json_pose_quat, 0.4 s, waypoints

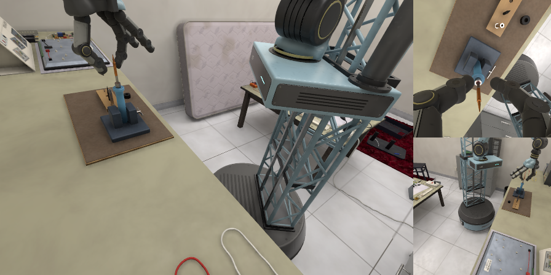R 578 168 1017, -4 -6 -100, -44 -89 7, 25, tips 0 -25 176, 30 124 157, 0 23 178, -30 123 158. Camera 323 682 1209, -3 -79 -61, -99 -5 10
{"arm": {"position": [0.578, 0.168, 1.017], "rotation": [0.033, 0.973, -0.228, -0.012], "gripper": 0.025, "thumb": [0.000, -0.025, 0.176], "index": [0.030, 0.124, 0.157], "middle": [0.000, 0.023, 0.178], "ring": [-0.030, 0.123, 0.158]}}

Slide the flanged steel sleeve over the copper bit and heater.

{"arm": {"position": [0.631, 0.091, 0.939], "rotation": [0.032, 0.973, -0.228, -0.008], "index": [0.030, 0.124, 0.158], "ring": [-0.030, 0.125, 0.157]}}
